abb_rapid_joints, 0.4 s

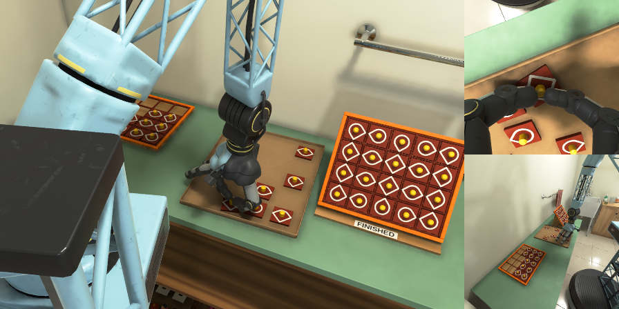R joints 38 40 7 136 3 3 -87, 437 -210 21, 5 6 -100, 63 77 8, 6, tips 0 -17 159, 30 125 157, 0 13 161, -30 125 157. Torso joints 538. Camera -282 -245 772, 76 4 -64, 9 -100 4
MoveAbsJ [38.1,40.1,6.6,136.2,3.3,3.5,-87.0], vmax, fine, tool0;
g_MoveTo 6.3;
Set_thumb [0.0,-16.8,159.0];
Set_index [30.3,124.6,156.8];
Set_middle [0.0,12.8,161.2];
Set_ring [-30.3,125.0,156.7];
Set_torso [538.3];

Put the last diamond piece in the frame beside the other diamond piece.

MoveAbsJ [38.1,38.8,6.7,136.5,3.3,4.5,-86.8], vmax, fine, tool0;
g_MoveTo 0.0;
Set_thumb [0.0,-14.3,157.5];
Set_index [30.3,116.1,164.3];
Set_middle [0.0,8.4,158.6];
Set_ring [-30.3,117.5,163.2];
